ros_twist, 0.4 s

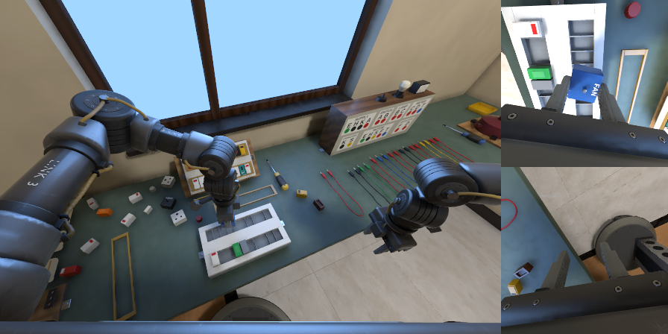R 342 -386 121, 0 0 -100, -99 -11 0, 50. L 424 79 114, 0 1 -100, 99 12 0, 43. Base. Head 0 48. Camera 130 0 704, 67 0 -74, 0 -100 0

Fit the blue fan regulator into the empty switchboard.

right_twist: {linear: {x: 0.000, y: 0.000, z: 0.000}, angular: {x: 0.00, y: 0.00, z: 0.00}}
right_gripper: {position: 0.050}
left_twist: {linear: {x: 0.020, y: -0.066, z: -0.044}, angular: {x: -0.01, y: -0.02, z: 0.43}}
left_gripper: {position: 0.039}
cmd_vel: {linear: {x: 0.000, y: 0.000}, angular: {z: 0.000}}
head: {pan: 0.00, tilt: 0.00}
